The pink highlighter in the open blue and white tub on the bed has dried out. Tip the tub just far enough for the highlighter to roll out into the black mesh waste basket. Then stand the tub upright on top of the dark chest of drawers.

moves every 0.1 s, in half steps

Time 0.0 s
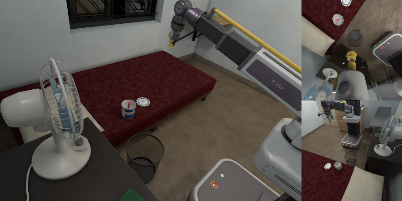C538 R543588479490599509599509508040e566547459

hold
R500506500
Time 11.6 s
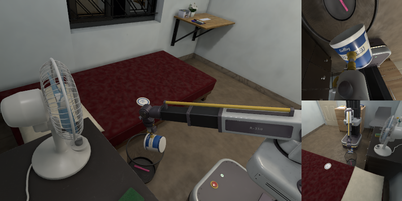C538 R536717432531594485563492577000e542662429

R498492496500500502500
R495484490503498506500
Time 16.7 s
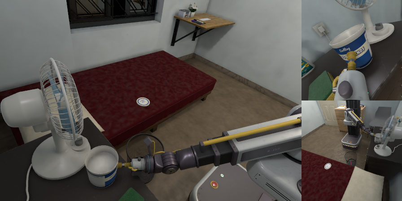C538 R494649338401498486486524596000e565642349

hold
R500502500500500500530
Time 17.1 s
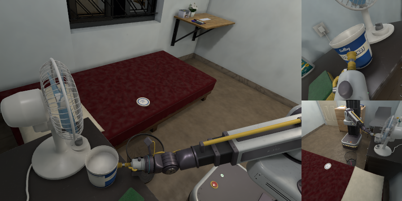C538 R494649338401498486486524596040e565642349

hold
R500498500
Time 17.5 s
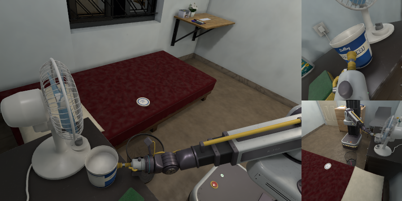C538 R494649338401498486486524596040e565642348

R516498503500500496500
R522496504501500494500
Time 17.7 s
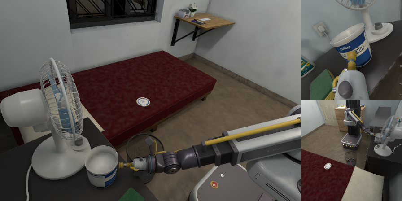C538 R496649339401499486486524596040e566641349

R526492504503500488500
R526490504502500482500
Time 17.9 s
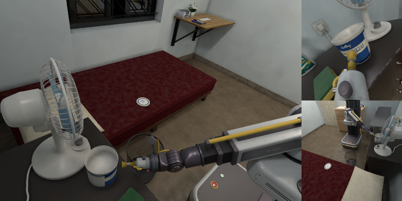C538 R499648339401504486487523596040e569639349

R528486503502500476500
R528484503503500472500
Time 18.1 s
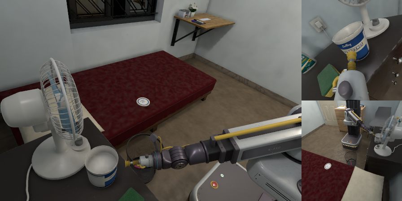C538 R502646339402513486489524597040e572634349

R528480503505500469500
R529480505505500469500
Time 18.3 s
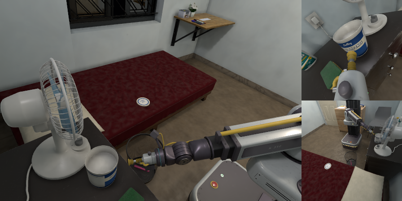C538 R504644340404524486492523597040e574628350

R527478506503500470500
R524476504503500470500
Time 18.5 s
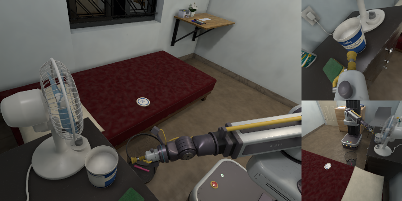C538 R507642340407535487494523597040e576622350

R524472502503500470500
R524472504505500469500
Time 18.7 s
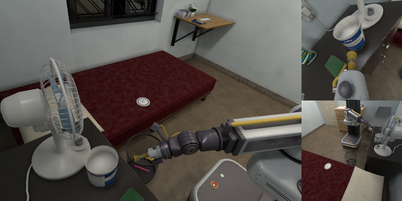C538 R510639341412545487497522598040e577616350

R522472504503500472500
R520474504504500474500
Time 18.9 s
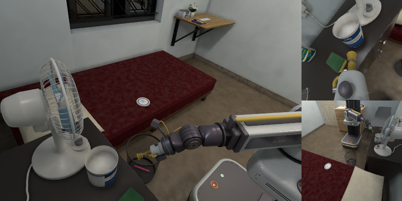C538 R512636341417554488499520598040e577610350

R516478503502500478500
R512482501502500482500
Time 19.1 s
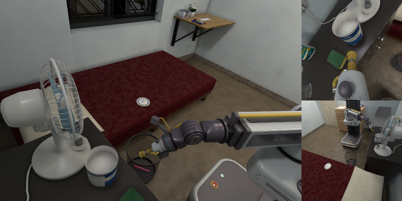C538 R514634341421560488500520598040e577606350

R508486501503500488500
R506490501501500492500
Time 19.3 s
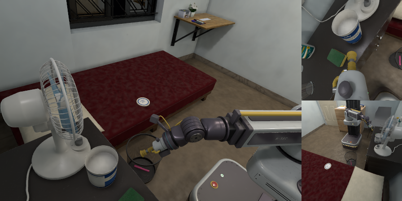C538 R514633341423563489501518598040e576603350

R504496500
hold
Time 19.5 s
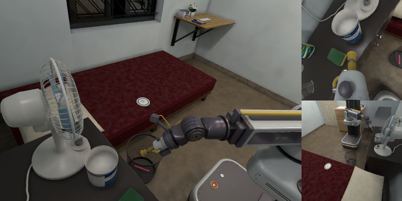C538 R515633341424564489501519598040e576602350

hold
hold
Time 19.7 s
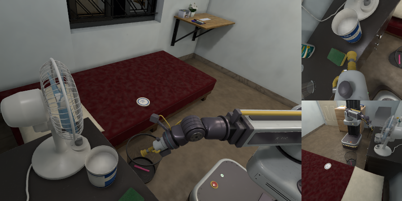C538 R515633341424564489501519598040e576602350

hold
hold
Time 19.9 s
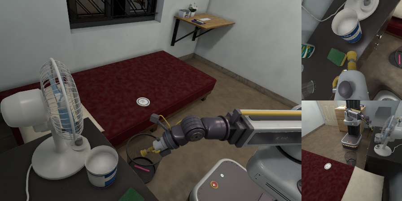C538 R515633341424564489501519598040e576602350

hold
hold
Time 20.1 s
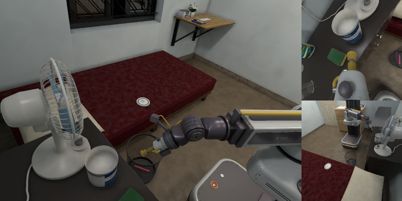C538 R515633341424564489501519598040e576602350

done
